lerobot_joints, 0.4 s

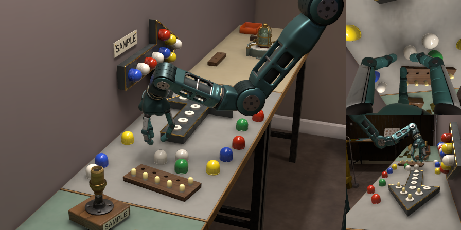R joints -26 30 86 -38 -97 -122, 537 147 81, 0 -1 -100, -73 68 -1, 33, tips 0 -25 152, 22 13 152, -21 12 152. Torso joints 694. Base. Camera -32 1691 887, 29 -87 -41, -95 -31 0
{"j1.pos": -26.0, "j2.pos": 29.6, "j3.pos": 86.1, "j4.pos": -37.7, "j5.pos": -97.1, "j6.pos": -122.5, "grip.pos": 23, "thumb_x.pos": 0.0, "thumb_y.pos": -25.3, "thumb_z.pos": 152.2, "index_x.pos": 21.7, "index_y.pos": 12.5, "index_z.pos": 152.0, "middle_x.pos": -21.2, "middle_y.pos": 12.3, "middle_z.pos": 152.4, "t1.pos": 694.1, "forward.pos": 0.0, "left.pos": 0.0, "turn_left.pos": 0.0}

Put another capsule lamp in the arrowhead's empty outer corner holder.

{"j1.pos": -34.9, "j2.pos": 39.6, "j3.pos": 65.4, "j4.pos": -38.3, "j5.pos": -92.0, "j6.pos": -111.1, "grip.pos": 23, "thumb_x.pos": 0.0, "thumb_y.pos": -25.1, "thumb_z.pos": 151.5, "index_x.pos": 21.9, "index_y.pos": 12.5, "index_z.pos": 151.8, "middle_x.pos": -21.4, "middle_y.pos": 12.3, "middle_z.pos": 152.5, "t1.pos": 694.1, "forward.pos": 0.0, "left.pos": 0.0, "turn_left.pos": 0.0}
